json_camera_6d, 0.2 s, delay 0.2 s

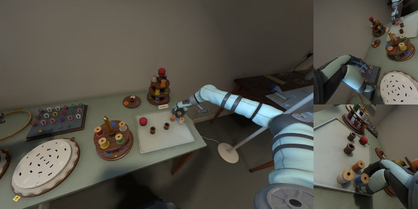R 138 57 642, -9 70 71, -98 -19 7, 19, tips 13 24 104, 20 57 105, 5 55 105. L -410 55 245, -8 70 71, -27 67 -69, 39, tips 12 -13 104, 20 -65 105, 5 -65 105. Base. Head -20 31. Camera 519, 9 -70 -71
{"right": {"position": [0.138, 0.057, 0.642], "rotation": [-0.188, 0.688, -0.700, -0.978, -0.195, 0.072], "gripper": 0.019, "thumb": [0.013, 0.024, 0.104], "index": [0.020, 0.057, 0.105], "middle": [0.005, 0.055, 0.105]}, "left": {"position": [-0.410, 0.055, 0.245], "rotation": [0.960, 0.245, -0.134, -0.268, 0.670, -0.692], "gripper": 0.039, "thumb": [0.012, -0.013, 0.104], "index": [0.020, -0.065, 0.105], "middle": [0.005, -0.065, 0.105]}, "base": [0.000, 0.000, 0.000], "head": [-0.346, 0.546]}

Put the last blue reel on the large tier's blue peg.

{"right": {"position": [0.110, 0.025, 0.592], "rotation": [-0.157, 0.695, -0.702, -0.984, -0.173, 0.048], "gripper": 0.004, "thumb": [0.015, 0.040, 0.099], "index": [0.019, 0.049, 0.103], "middle": [0.005, 0.047, 0.102]}, "left": {"position": [-0.410, 0.055, 0.245], "rotation": [0.960, 0.245, -0.135, -0.268, 0.671, -0.692], "gripper": 0.039, "thumb": [0.013, -0.014, 0.104], "index": [0.020, -0.066, 0.105], "middle": [0.005, -0.065, 0.105]}, "base": [0.000, 0.000, 0.000], "head": [-0.345, 0.546]}
